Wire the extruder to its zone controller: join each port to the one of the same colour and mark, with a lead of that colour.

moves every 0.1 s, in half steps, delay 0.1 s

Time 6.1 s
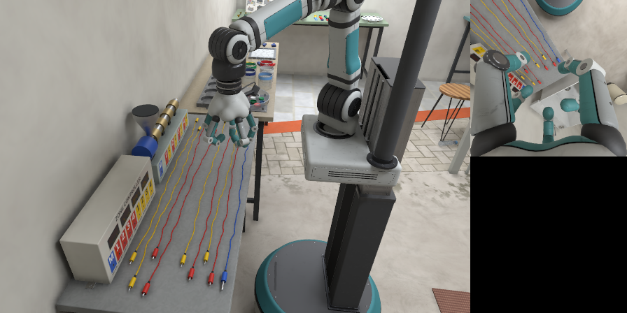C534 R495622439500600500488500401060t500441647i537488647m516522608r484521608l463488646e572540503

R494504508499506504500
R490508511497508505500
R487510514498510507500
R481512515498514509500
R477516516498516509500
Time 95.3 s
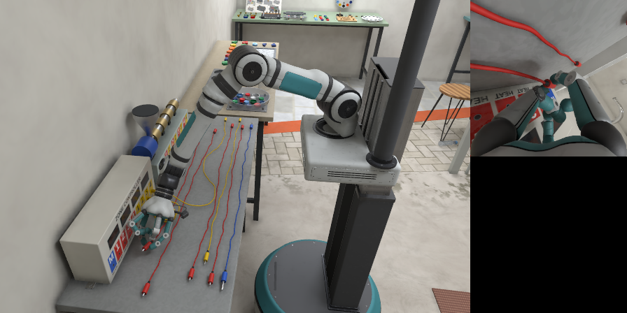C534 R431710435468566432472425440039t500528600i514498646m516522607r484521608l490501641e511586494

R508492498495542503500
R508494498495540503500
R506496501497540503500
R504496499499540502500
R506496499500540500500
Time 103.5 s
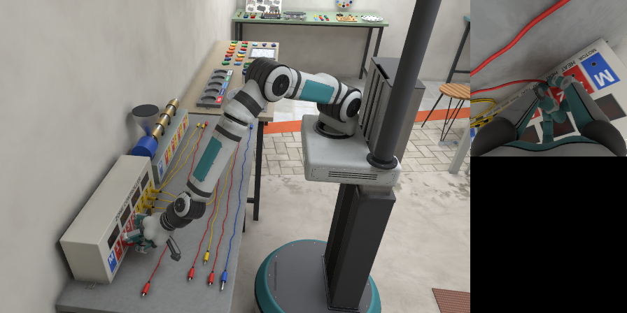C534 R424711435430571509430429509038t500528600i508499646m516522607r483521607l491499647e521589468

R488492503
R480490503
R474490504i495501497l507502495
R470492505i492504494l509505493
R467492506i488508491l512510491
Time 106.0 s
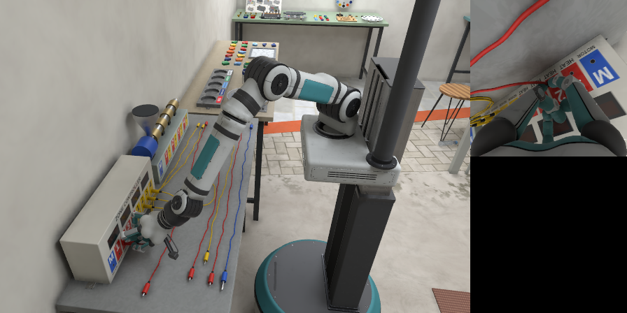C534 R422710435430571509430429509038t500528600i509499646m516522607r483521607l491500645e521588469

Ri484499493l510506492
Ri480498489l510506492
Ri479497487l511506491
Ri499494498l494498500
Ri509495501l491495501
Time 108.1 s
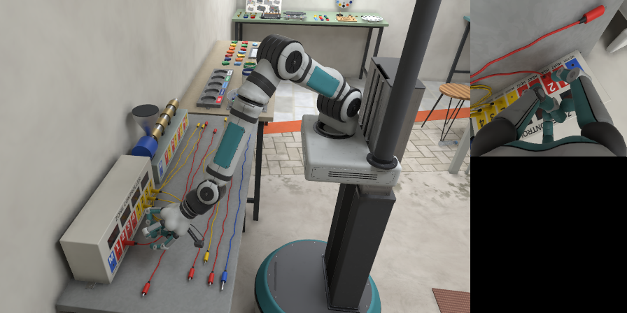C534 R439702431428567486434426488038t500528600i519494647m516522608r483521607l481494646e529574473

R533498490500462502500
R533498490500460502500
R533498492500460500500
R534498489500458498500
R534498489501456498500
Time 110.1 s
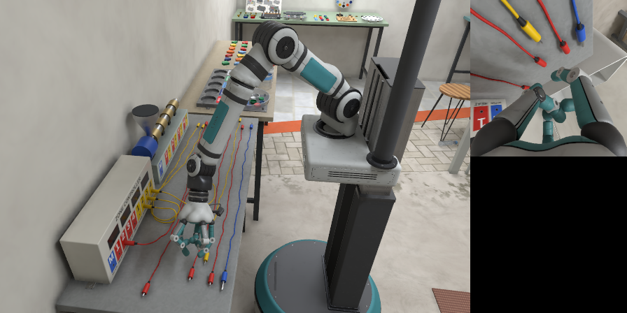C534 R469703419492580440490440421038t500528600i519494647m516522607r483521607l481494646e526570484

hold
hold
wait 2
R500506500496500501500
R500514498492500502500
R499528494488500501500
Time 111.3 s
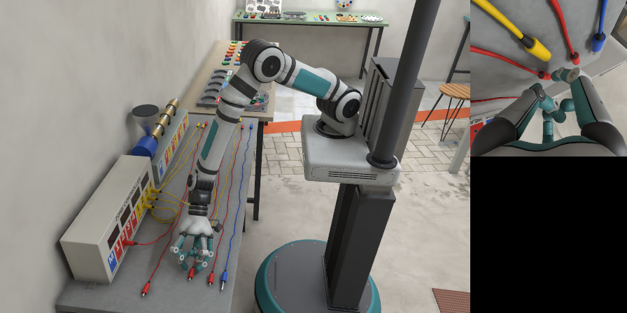C534 R467717416490569429491428431038t500528600i519494647m516522607r483521607l481494646e517583482

R502512500498500500500
R504506501
R502502501i501498501l500499501
Ri501496501l500497502
Ri502494502l500495502
Ri502493502l500493502
Ri489499499l511499499
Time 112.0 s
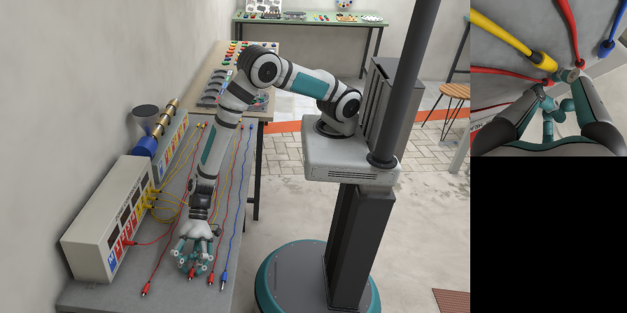C534 R467718416490569428491427432038t500528600i519495646m516522607r483521607l482495647e516585481

Ri480504489l520505488
Ri481505488
Ri487501491l513501491
Rl513498493
Ri488499493
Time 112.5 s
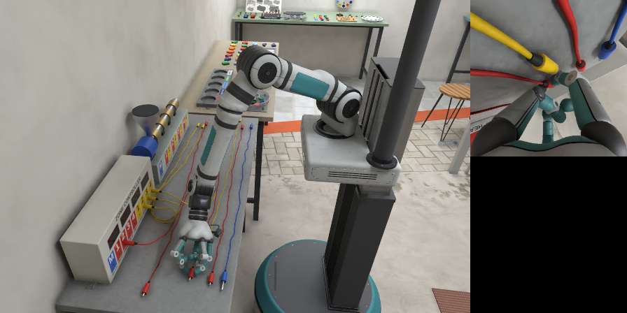C534 R467719415490569428491427432038t500528600i513498644m516522607r483521607l488498644e516586481

hold
hold
hold
hold
Ri483505490l518505489
Ri483505489l519506486
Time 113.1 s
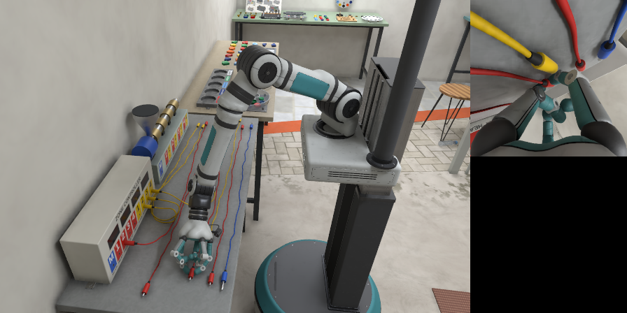C534 R467719416490569428491427432038t500528600i513496644m516522607r483521607l488497644e516585481

hold
Rl518502488
Ri482501490l517500489
Rl517499490
Ri482501489
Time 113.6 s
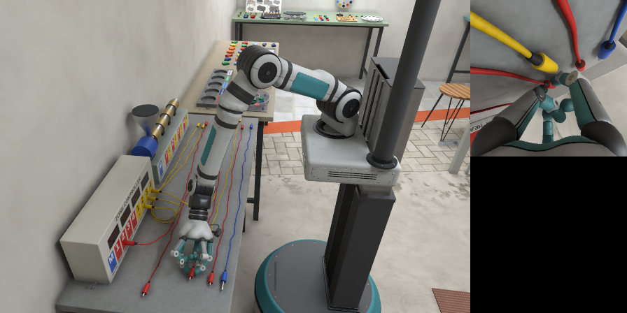C534 R467719416490569428491427432038t500528600i514499644m516522608r483521607l489500643e516585481

hold
hold
R500484502498502500500
R499468502498504500500
R492446508494512501500
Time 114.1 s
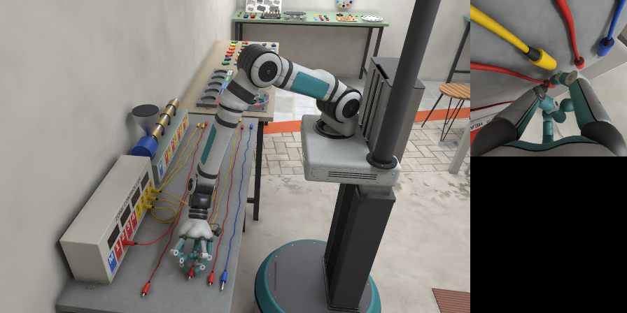C534 R466716416489568428490427433038t500528600i514498644m516522607r483521607l489499643e517583482

R485436516490524502500
R476446520488532503500
R470464522486538503500
R466478523489542505500
R467484525493544504500
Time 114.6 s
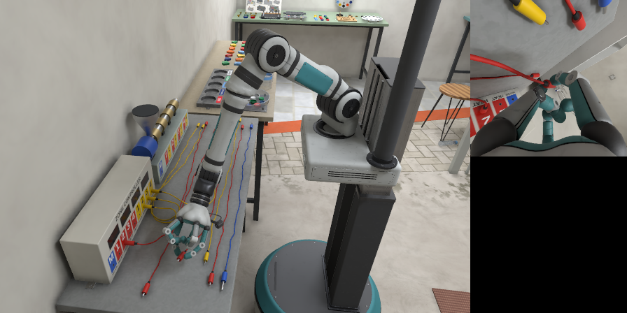C534 R458704420464560428473420446038t500528600i514498644m516522607r483521607l489499643e521575485

R467490525497544503500
R466494523499544502500
R469494524500544500500
R469494526502546500500
R472494528502546500500
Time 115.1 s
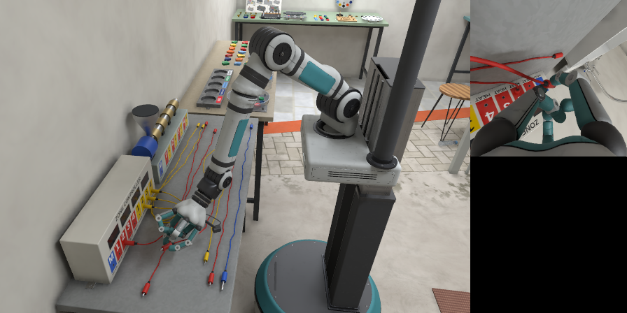C534 R448702428438559449454419463038t500528600i514498644m516522607r483521607l489499643e525573481

R472494528501544498500
R472494530501544498500
R475494531501546498500
R477500532503546495500
R479504530502544493500
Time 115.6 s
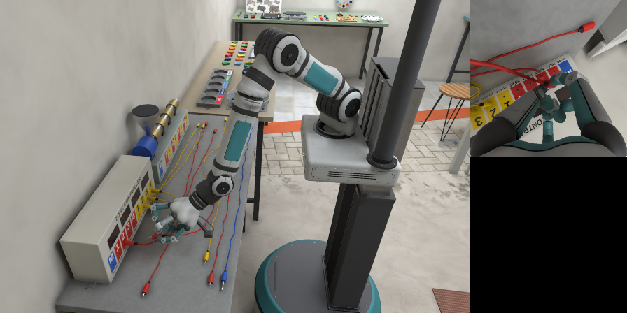C534 R440702437424562479440421484038t500528600i514498644m516522607r483521607l489499643e527573476

R482510527503540489500
R484514527502538485500
R483522523500534484500
R480530519499530486500
R479536515500522490500
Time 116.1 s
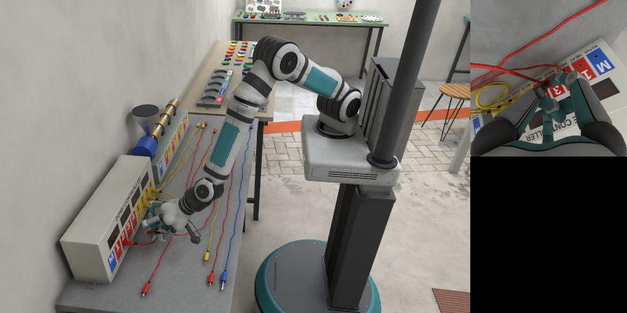C534 R434708443430571505429430505038t500528600i514498644m516522607r483521607l489499643e525578473

R479536514499512494500
R484528510499506496500
R491516506
R497504503
hold
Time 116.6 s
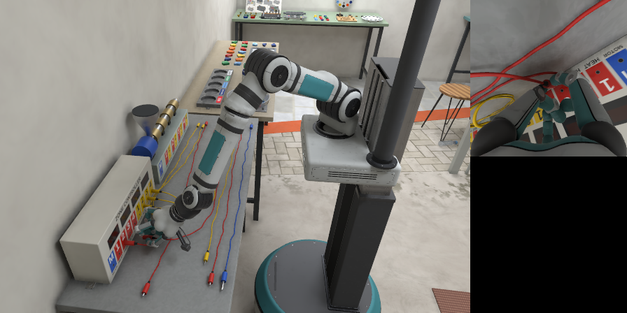C534 R430715445433574509427433510038t500528600i514498644m516522607r483521607l489499643e521585472

hold
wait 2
R497494503
R492490502500500502500
R484484504
R479480505500500502500
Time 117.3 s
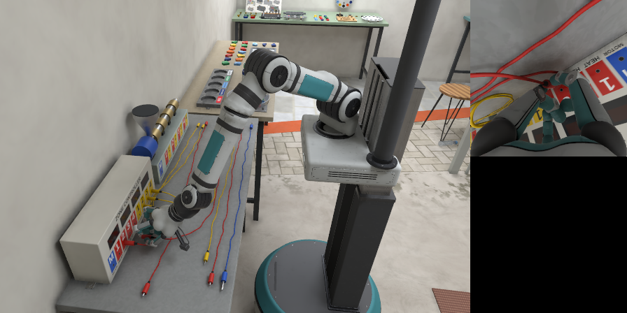C534 R428714445433574509427432510038t500528600i514498644m516522607r483521607l489499643e521585473

R477484506
R479490505
R483494504
R488498503
R490498502
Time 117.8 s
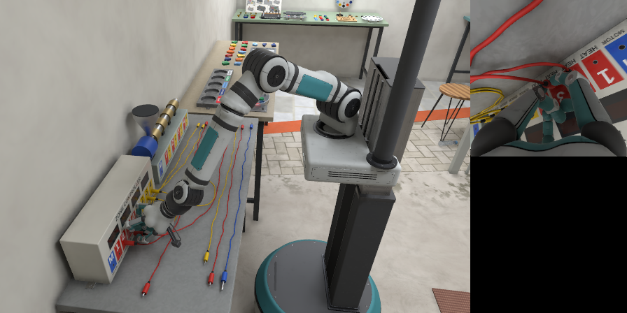C534 R422711446432573509428432510038t500528600i514498644m516522607r483521607l489499643e519586474

R493498504
R495496503
R494496501
hold
R499498502
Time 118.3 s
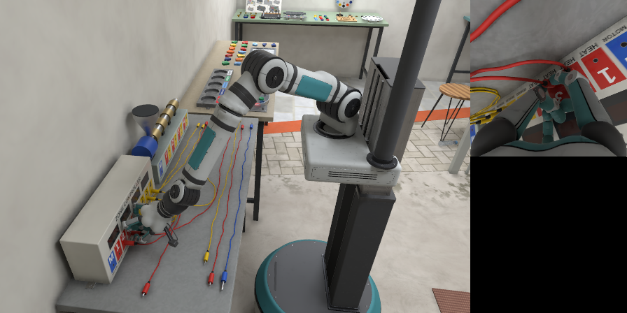C534 R420711446432573509427432510038t500528600i514497644m516522607r483521607l489498643e519586474

hold
hold
R494496501
R490494502
R489494505
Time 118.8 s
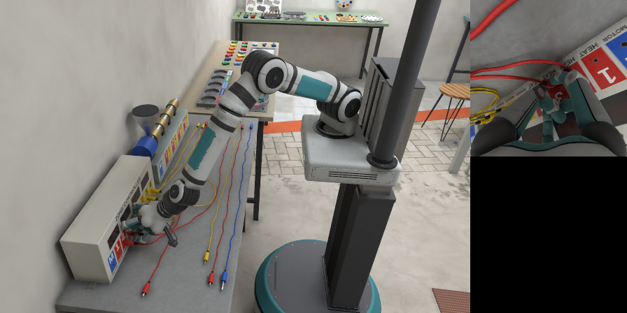C534 R420711446433573509427432510038t500528600i514496644m516522608r483521607l489497643e518587475

R489496505
hold
hold
Ri499500497l500499497
Ri510497500l490497500
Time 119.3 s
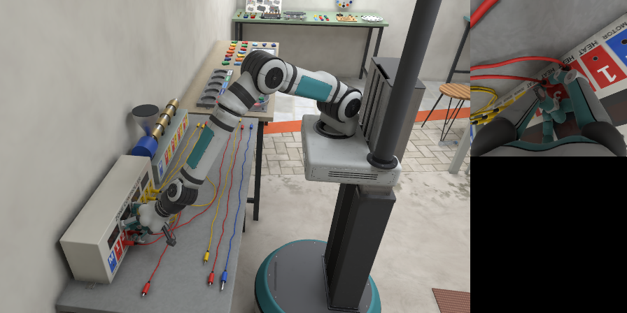C534 R419711447433573509427432509038t500528600i513495644m516522607r483521607l489496644e518587475

Ri510497499
Ri510498499l490498499
R497498503i511499499l491497499
Ri513499501l496499500
Ri518499505l499499501
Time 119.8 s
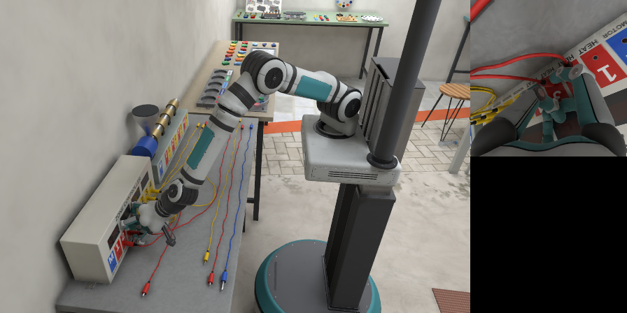C534 R419710447432572509428431509038t500528600i518492639m516521607r483521607l477493642e518587475

hold
hold
Ri498502503
Ri494504502
Ri491506501
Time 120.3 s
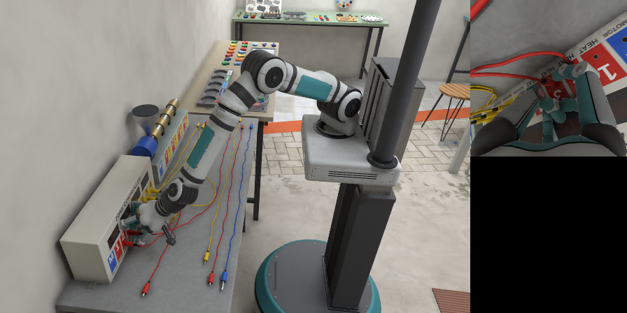C534 R419710447432573508428431509038t500528600i522491642m516521607r483521607l477492643e518587475

R497502503i494507501
R501502504500502502500i502506502
R509502502i507500502
R520500499500500502500i508494500
R528498495i507489499
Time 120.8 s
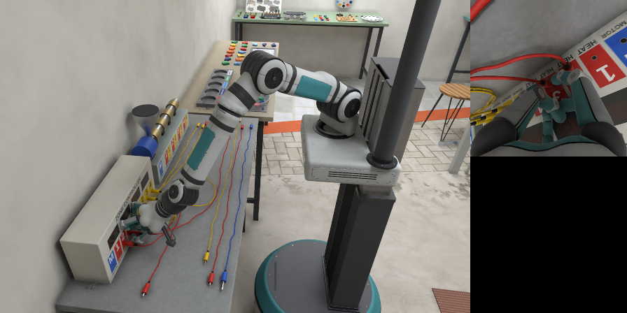C534 R419711446431572508429430510038t500528600i518498644m516522607r483521607l477492643e519586474

R524498496500500502500i508489499l501500500
R514498499i504496501l501501501
R506498501500502502500i500502503l502501502
R502498501i496505503l501501503
Ri497505502l501500502
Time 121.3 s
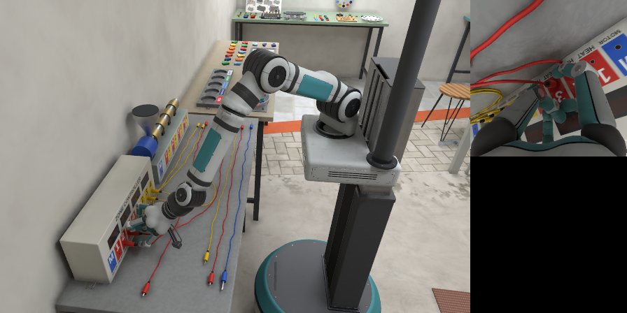C534 R423711445430571509430429510038t500528600i525489645m516522607r483521607l478493645e520585473

Ri497503501
Rl501500501
hold
R504498501
R505496503500498500500
hold
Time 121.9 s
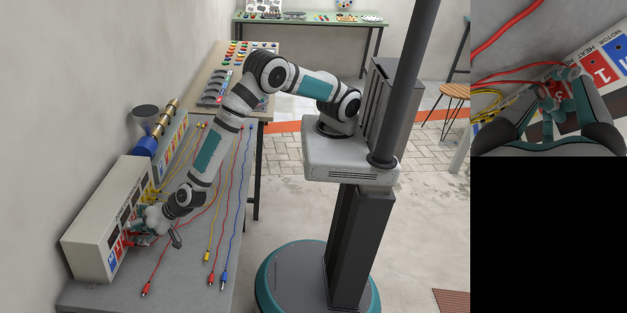C534 R423711445430571509430429510038t500528600i521493647m516522607r483521607l478493647e520585473

R502498501500500500500
hold
hold
Ri490504500l510503500
hold
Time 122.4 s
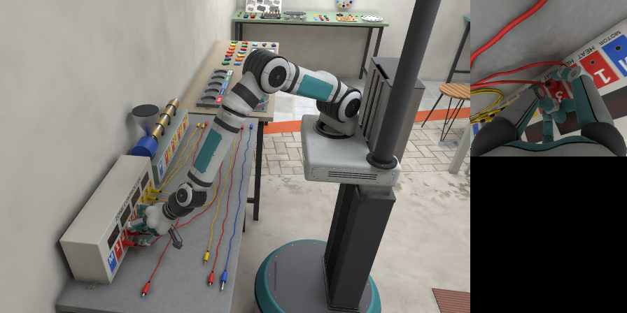C534 R424711445430571509430429509038t500528600i521493647m516522607r483521607l479493647e520585473

Ri490503500l510503499
Ri488504497l512504496
Ri491503497l512504496
Ri492503497l513505495
R500496502i488504493l515505493
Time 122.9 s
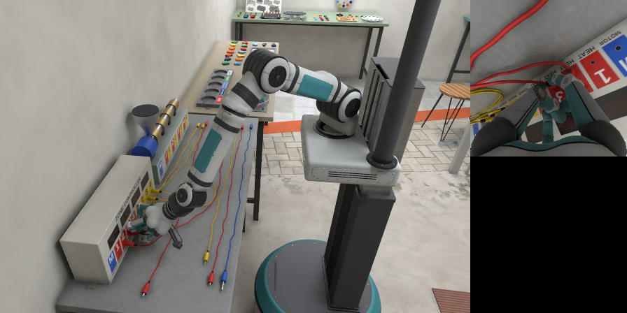C534 R424711445430571509430429509038t500528600i510497647m516522607r483521607l490497647e520585473

Ri483504490l517506490
Ri480504486l520507486
Ri479503486
Ri479501486l520505486
Ri478500486
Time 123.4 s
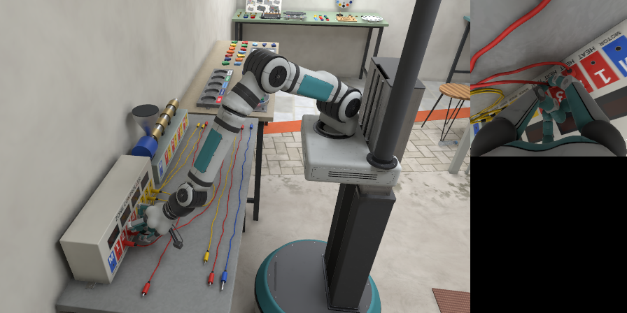C534 R424711445430571509430429509038t500528600i509499647m516522607r483521607l492499647e520585473

hold
R494496501
R490494502
R484494504
R479494505
R477494506
